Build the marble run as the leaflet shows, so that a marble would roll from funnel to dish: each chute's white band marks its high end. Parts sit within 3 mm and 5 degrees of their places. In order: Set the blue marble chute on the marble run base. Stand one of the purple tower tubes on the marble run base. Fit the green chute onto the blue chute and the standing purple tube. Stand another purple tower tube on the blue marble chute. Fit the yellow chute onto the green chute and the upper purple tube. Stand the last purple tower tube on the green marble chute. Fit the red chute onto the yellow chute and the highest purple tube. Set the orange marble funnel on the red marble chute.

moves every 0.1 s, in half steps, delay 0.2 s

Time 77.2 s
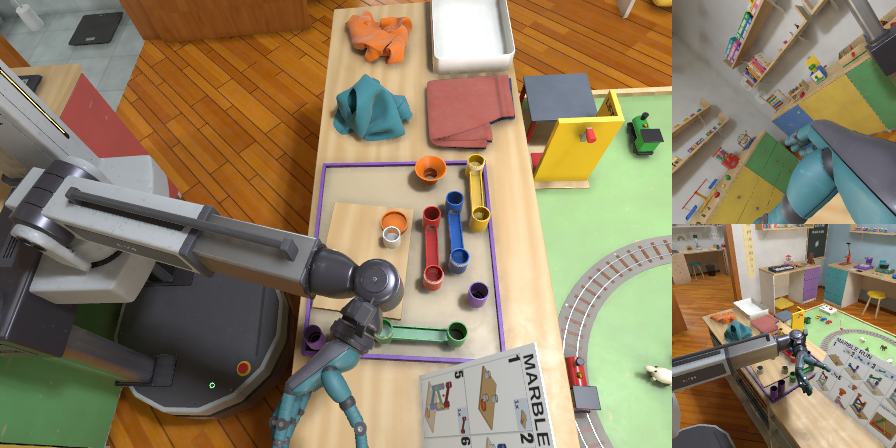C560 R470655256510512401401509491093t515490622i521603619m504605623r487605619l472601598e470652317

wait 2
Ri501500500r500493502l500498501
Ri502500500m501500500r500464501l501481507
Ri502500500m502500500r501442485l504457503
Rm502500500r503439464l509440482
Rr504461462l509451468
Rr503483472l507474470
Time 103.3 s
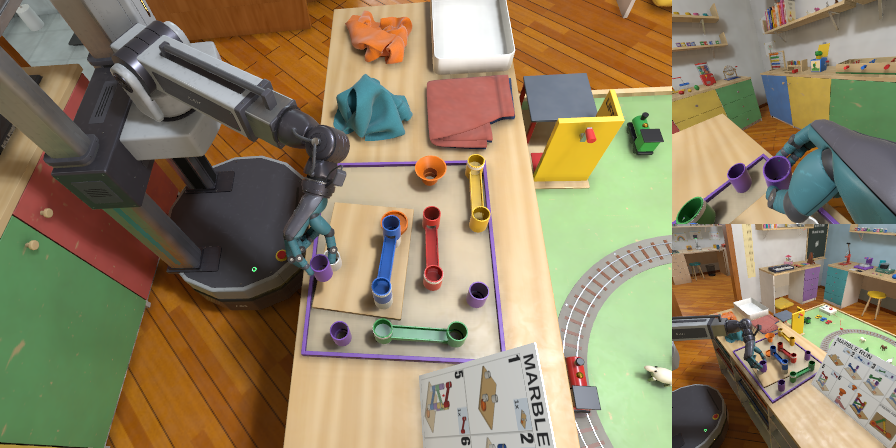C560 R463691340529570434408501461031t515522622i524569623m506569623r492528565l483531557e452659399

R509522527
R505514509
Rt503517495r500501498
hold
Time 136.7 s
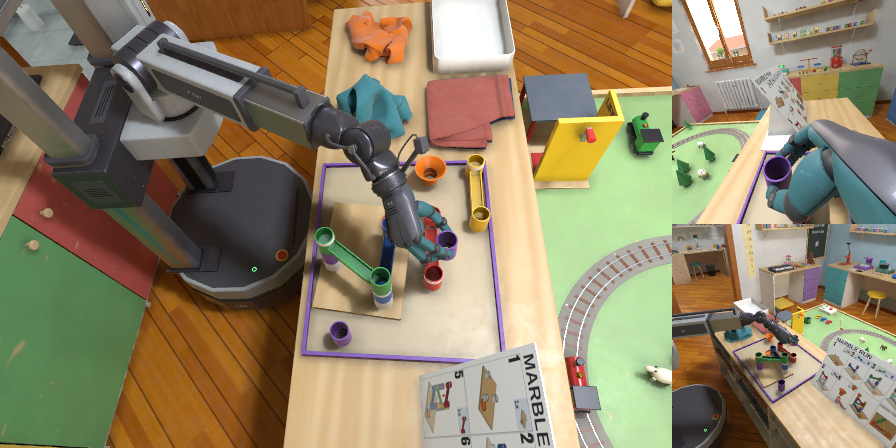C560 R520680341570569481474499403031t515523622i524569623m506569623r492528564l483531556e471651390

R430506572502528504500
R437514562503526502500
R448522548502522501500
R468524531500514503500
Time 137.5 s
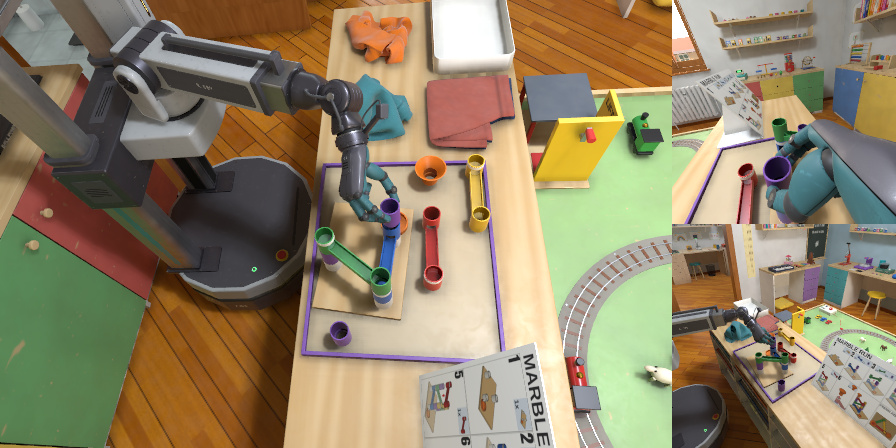C560 R497683361560570463448500415031t515523622i524569623m506569623r492528564l483531556e458653416

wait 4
R503502500
R504506498500500503500
R502508497
R501510498
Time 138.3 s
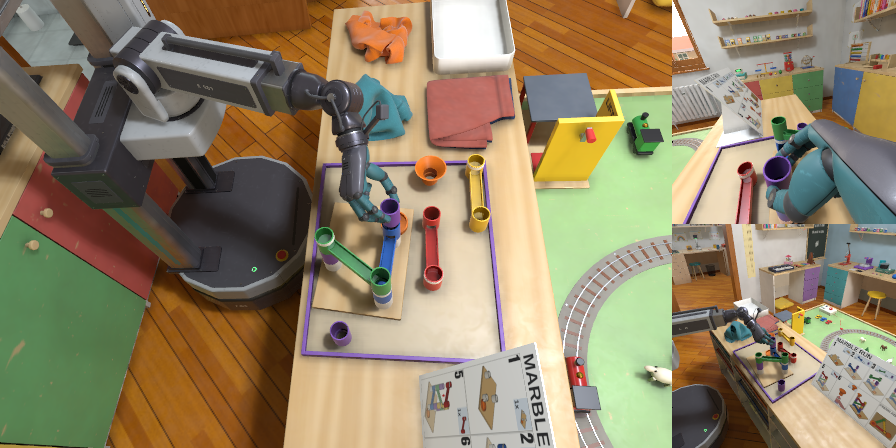C560 R498684361560571463448500415031t515523622i524569623m506569623r492528564l483531556e458653416

R500510500
R502510501
R503510500
R501510498
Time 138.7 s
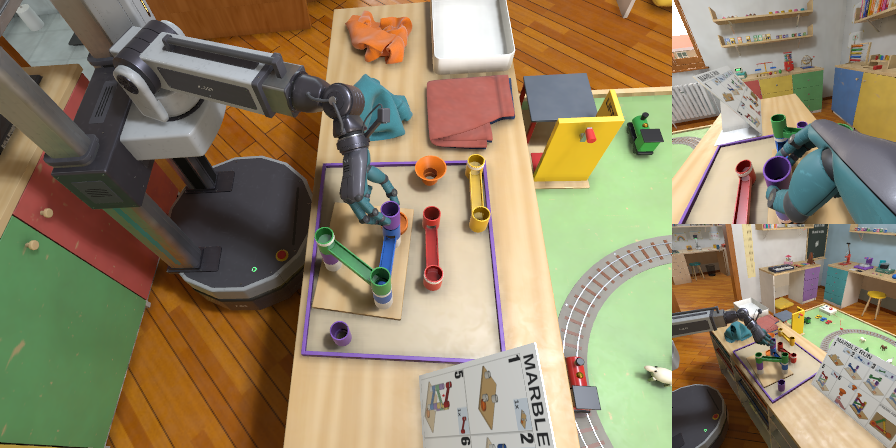C560 R498686361559571463448499415031t515523622i524569623m506569623r492528564l483531556e458655416

hold
R500502500
hold
hold
R503502500t501509498i499495499m500495498r500500499
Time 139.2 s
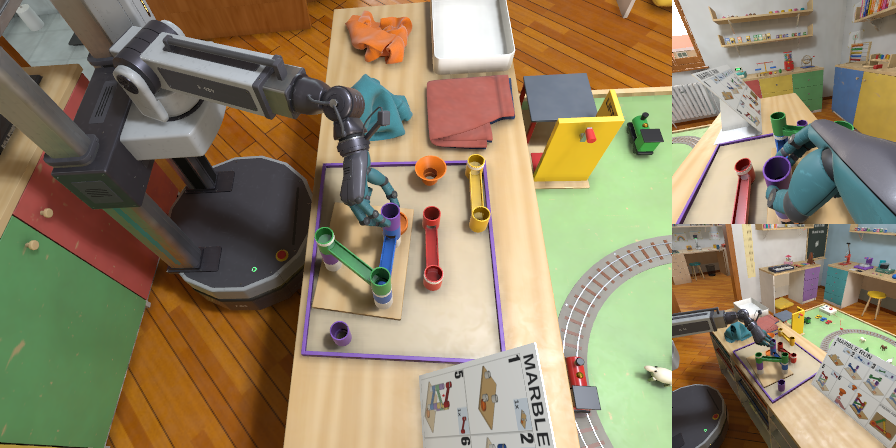C560 R497687361560571463448499415031t515523622i524569623m507569623r492528564l483531556e458656416

Rt500499500i499500500m499500500r500500501
Ri500501500m500501500r499500500
Rr500500499
Rt500499500i500501500m500501500r500500499
Ri500501500m500501500
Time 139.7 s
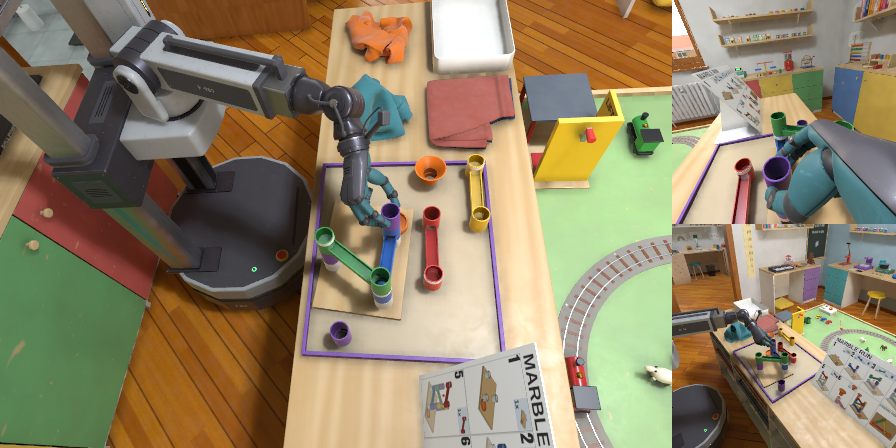C560 R498687361560571463448499415035t516521622i524571623m507570623r492528565l483531556e458656416

Rt500495500i500505500m500506500r500500501l500500501
Rt500493500i500508500m500510500r500501505l499500505
Rt500495500i500508500m500508500r500501505l500499507
Rt500498500i499505500r499503507l500501507
Rr499502507l500501504
Rr499502506l500501503
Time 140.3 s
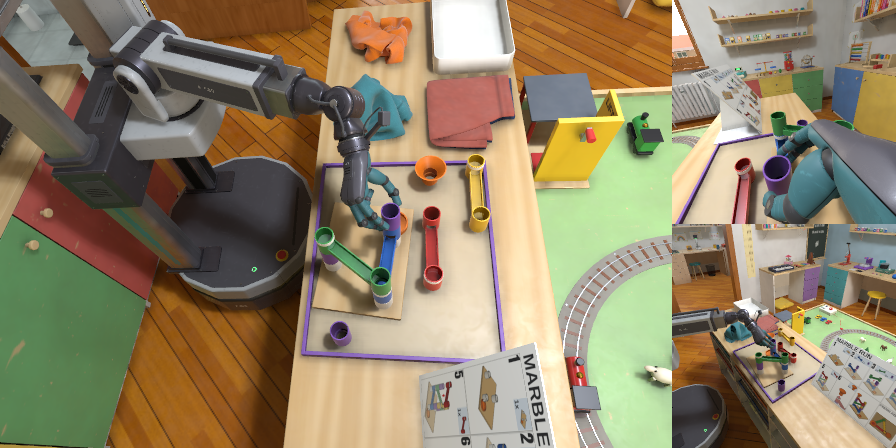C560 R498688361560571463448499415049t516515622i524578623m506579623r492529569l482530560e458656416

Rr500501504l500501507
hold
Rr500500501
hold
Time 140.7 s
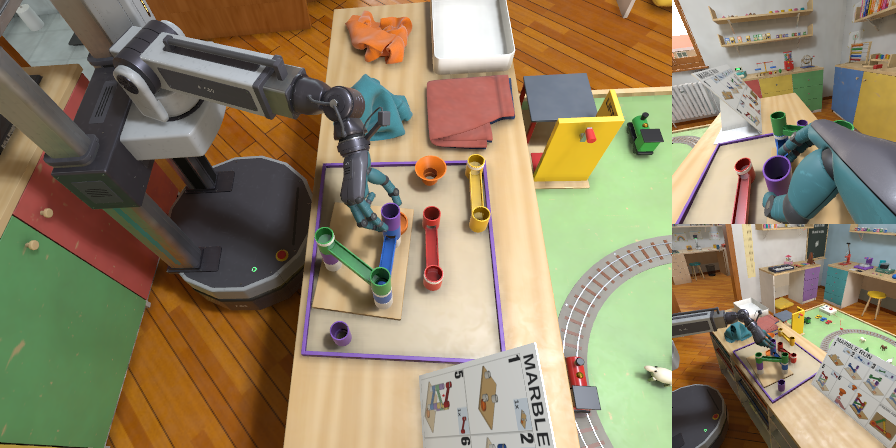C560 R498688361560571463448499415050t515515622i523580623m506580623r491531576l483531566e458656416

hold
R502490501
R503476500
R506460499
R513448500500496500500
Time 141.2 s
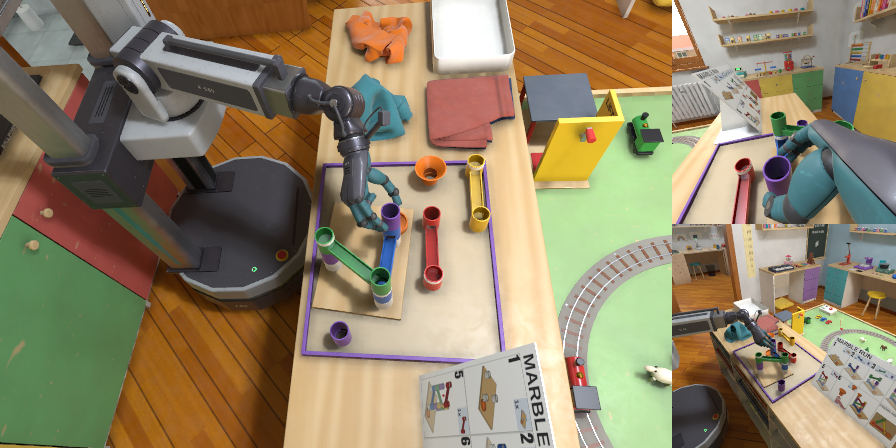C560 R498687361559571463448499415050t515515622i523580623m506580623r491531578l482532570e458655416

R533450503500484500500
R556464504500474500500
R572482506500468500500
R579498507502464501500
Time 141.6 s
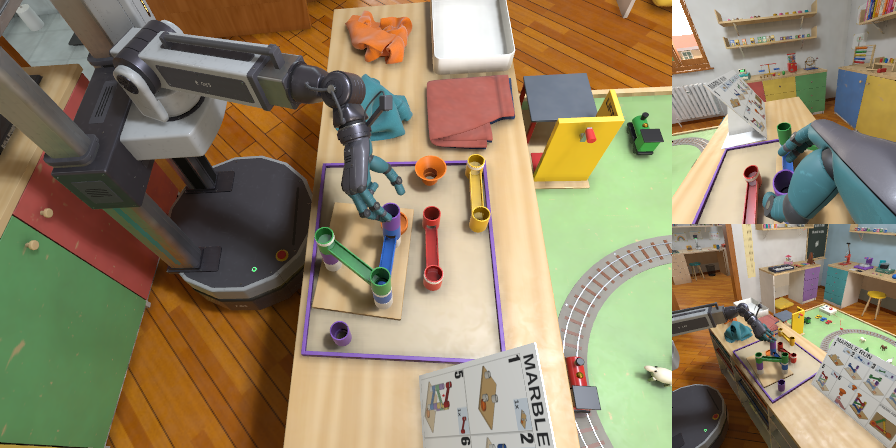C560 R501677361561571466452499412050t515515622i523580623m506580623r491531578l482532570e460648416

R579510507502462501500
R580522505500462500500
R581534508500462500500
R579544507500464500500
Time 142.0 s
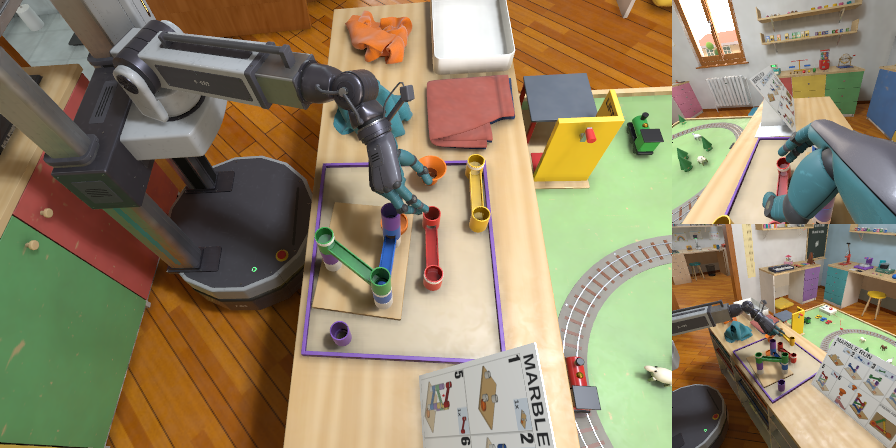C560 R517676363567573482475500403050t515515622i523580623m506580623r491531578l482532570e466646411

R575556506500466500500
R569570507500468500500
R553576504500474500500
R534572502500484500500
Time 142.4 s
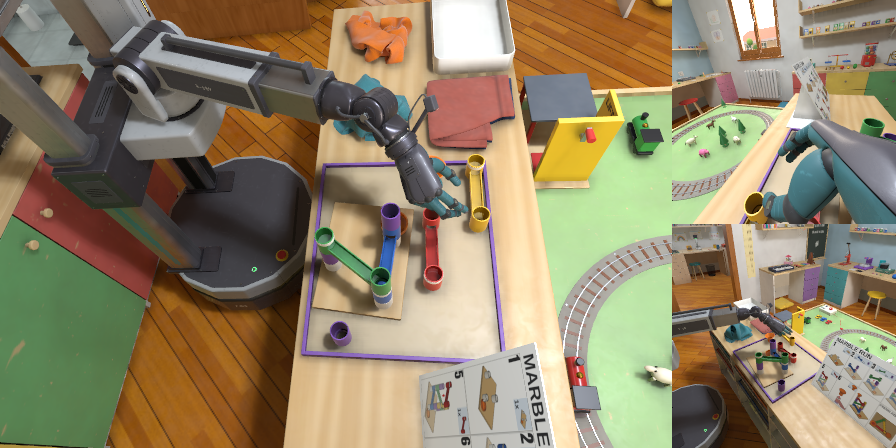C560 R533684365568573500500499400050t515515622i523580623m506580623r491531578l482532570e475653405

R514556501500492500500
R504536501
R500518500
hold
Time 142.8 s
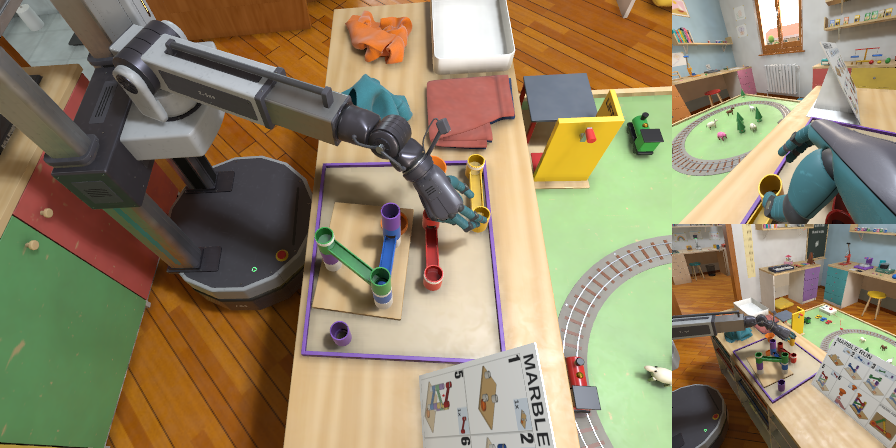C560 R541698366568573508514499401050t515515622i523580623m506580623r491531578l482532570e480664402

hold
hold
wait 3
R510506500
R519516502
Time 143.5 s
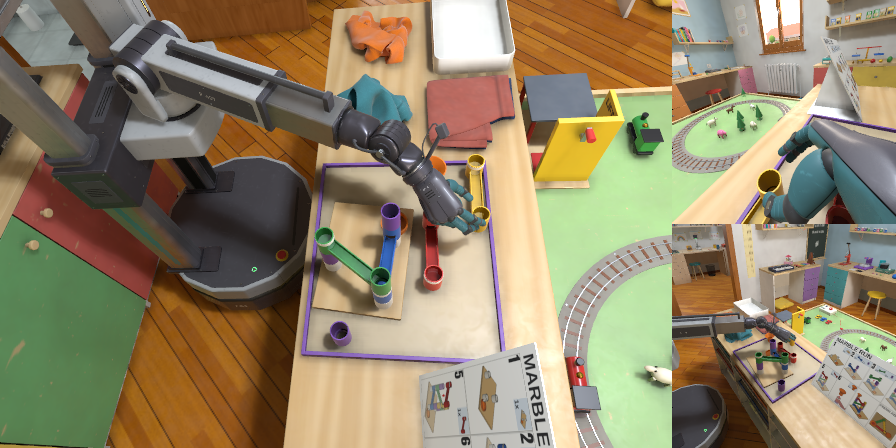C560 R541701366568573509514499401050t515515622i523580623m506580623r491531578l482532570e480666401

R523528503502498501500
R520534503
R513534503
R504528501
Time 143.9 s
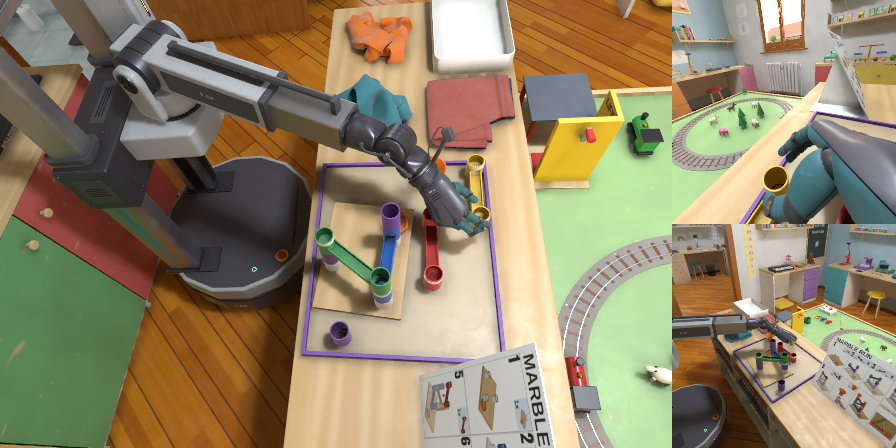C560 R545705367567573510515500401050t515515622i523580623m506580623r491531578l482532570e483669401

R502516501
hold
hold
R500500500t500501500i500498500m500497500
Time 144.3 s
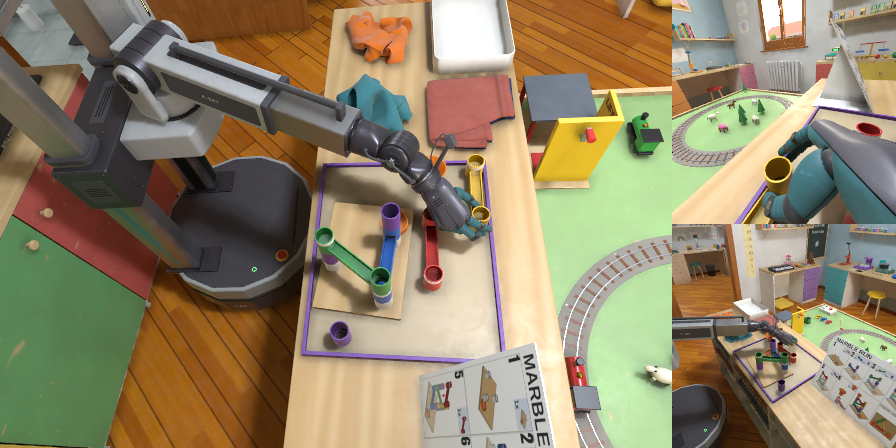C560 R546709367567573510515500401050t515515622i523580623m506580623r491531578l482532570e484673401

Rt500505500i500495500m500494500
Rt500508500i500492500m500491500
Rt500511500i500490500m500490500
Ri500489500m500489500
Rt500499500i500494500m500499500
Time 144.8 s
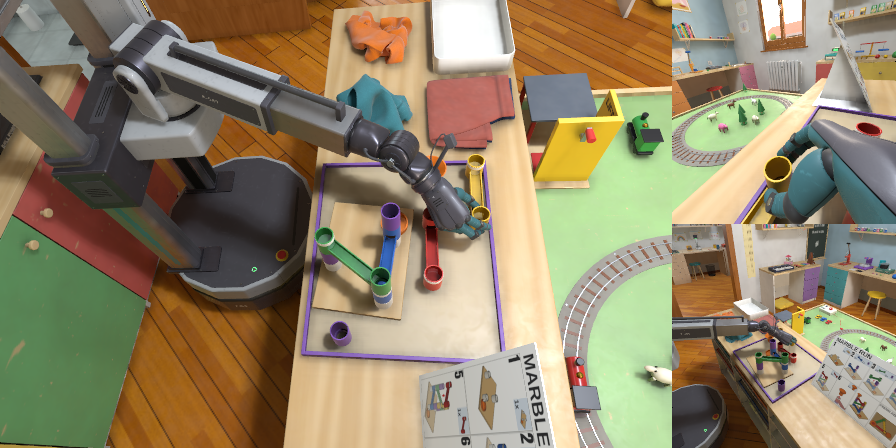C560 R546709367567573510515500401035t515521622i523572623m506572623r491531578l482532570e484673401

Rt500503498i500498499m500497498
Rt501513496i499496499m500495497r500499496l501500498
Rt501521494i499494498m499490496l501499496
Ri499492499r500499496
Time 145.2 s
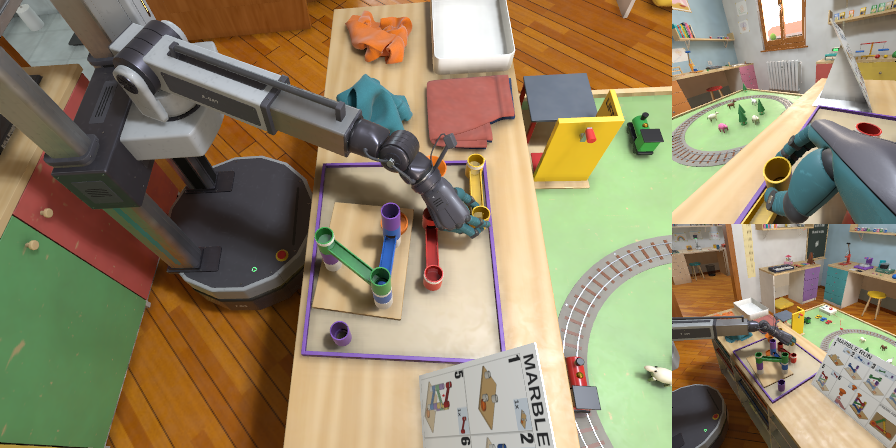C560 R546709367567573510515500401034t515520622i524569623m506569623r491531578l482532570e484673401

Rt502520495i499490499m499489497r500499496l502499496
Rr500499496l502500496
Ri499491498r500499496l501500496
Rr500499496l501499496
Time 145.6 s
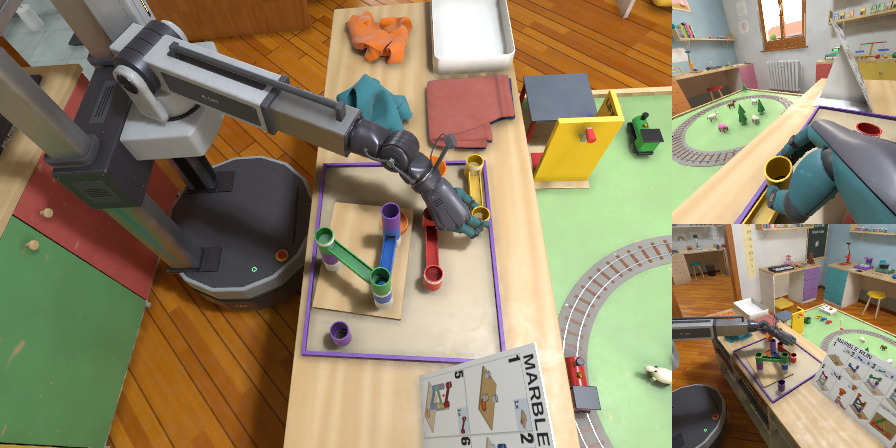C560 R546709367567573510515500401031t515522622i524569623m506569623r491530574l483531564e484673401

Rt502520494r500499496l500500497
R500498500r500499496l500500497
R500490500r500499496
R501480498r500500496l500501498
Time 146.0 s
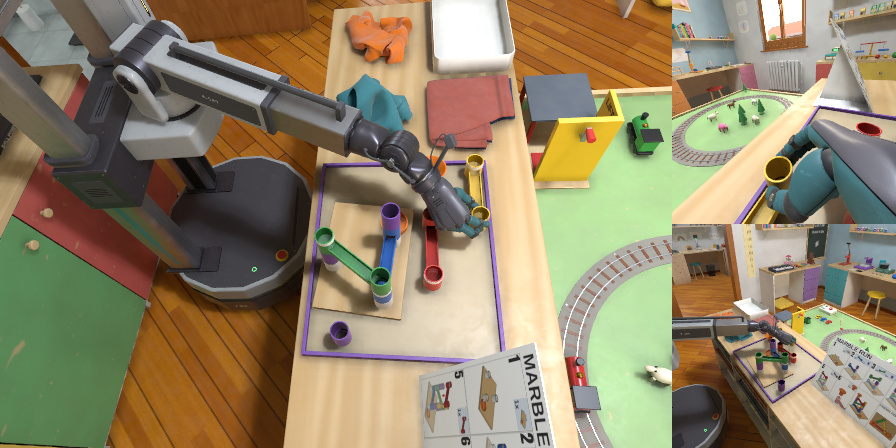C560 R546709367567573510515500401031t515522622i524568623m506569623r491529570l484530559e484673401

R503462500
R502450501r500500496
R500456500
R501472498
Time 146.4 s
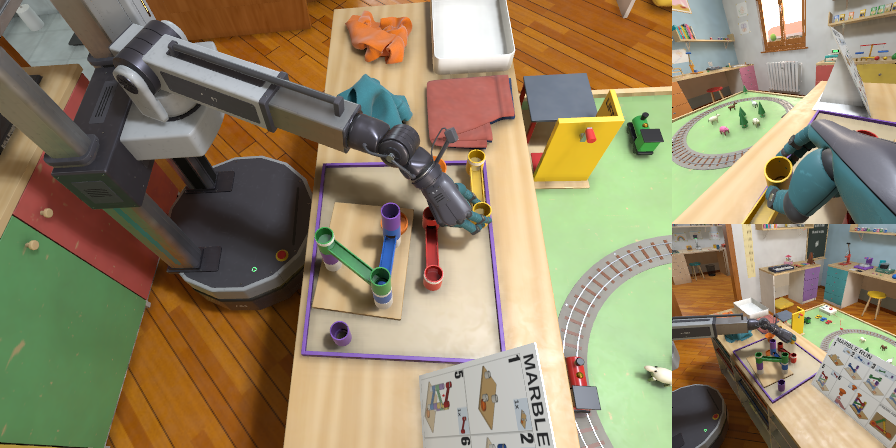C560 R546702367567573510515500401031t515522622i524568623m506569623r492529566l483531556e484667401

R501486498
R502496501501500498500
hold
hold
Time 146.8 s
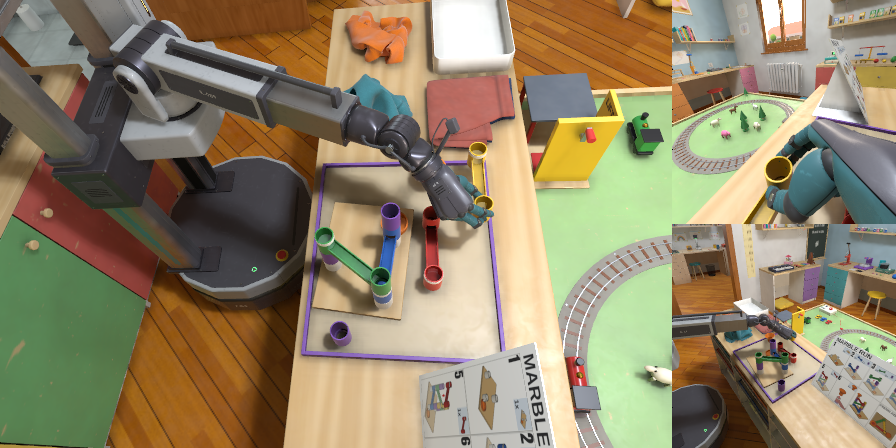C560 R546698367567573510515500401031t515522622i524568623m506569623r492528565l483531556e484664401

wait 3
R500488500
R498472499500502500500
R487448497500506500500
R475430496500510500500
